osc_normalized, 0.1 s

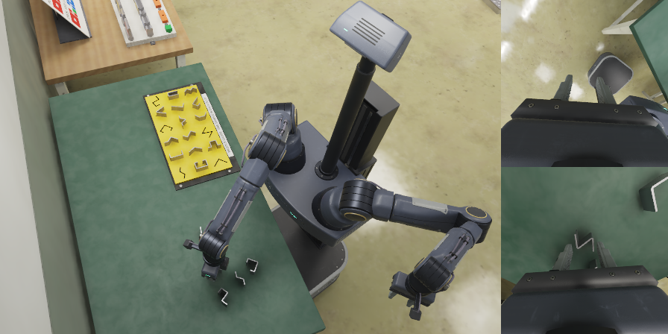R 526 66 56, 0 0 -100, -80 -60 0, 47. L 152 501 197, 0 0 -100, 48 -88 0, 45. Base. Camera 789 483 1457, -36 -41 -84, -80 60 6

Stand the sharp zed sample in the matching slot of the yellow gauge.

[-0.003, -0.004, 0.000, 0.000, 0.000, 0.000, 0.14, 0.000, 0.000, 0.000, 0.000, 0.000, 0.000, 0.17, 0.000, 0.000, 0.000]
